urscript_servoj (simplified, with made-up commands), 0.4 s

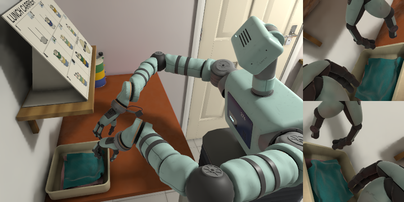R joints 88 56 -68 102 71 -63 59, 621 -88 136, 22 1 -98, 83 52 19, 31, tips 13 17 104, 18 61 105, 4 61 105. L joints 110 48 -94 100 68 -60 87, 614 25 136, 22 1 -98, -89 41 -19, 30, tips 13 -18 104, 18 -61 105, 3 -61 105. Torso joints 176. Base. Camera 527 540 753, -12 -80 -59, -99 14 1
right: servoj([1.5329, 0.9793, -1.1830, 1.7731, 1.2442, -1.1068, 1.0342])
right: rq_move(156)
right: set_thumb([0.013, 0.017, 0.104])
right: set_index([0.018, 0.061, 0.105])
right: set_middle([0.004, 0.061, 0.105])
left: servoj([1.9165, 0.8297, -1.6391, 1.7367, 1.1875, -1.0466, 1.5131])
left: rq_move(159)
left: set_thumb([0.013, -0.018, 0.104])
left: set_index([0.018, -0.061, 0.105])
left: set_middle([0.003, -0.061, 0.105])
set_torso([0.176])
set_base([0.000, 0.000, 0.0000])

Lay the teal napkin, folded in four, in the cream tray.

right: servoj([1.5286, 1.1451, -1.1940, 1.9897, 1.2912, -1.1344, 1.1137])
right: rq_move(67)
right: set_thumb([0.013, 0.003, 0.104])
right: set_index([0.018, 0.075, 0.105])
right: set_middle([0.004, 0.076, 0.105])
left: servoj([1.9369, 0.9505, -1.6354, 1.9596, 1.2088, -1.1235, 1.6067])
left: rq_move(63)
left: set_thumb([0.013, -0.003, 0.104])
left: set_index([0.018, -0.076, 0.105])
left: set_middle([0.003, -0.076, 0.105])
set_torso([0.175])
set_base([0.000, 0.000, 0.0002])
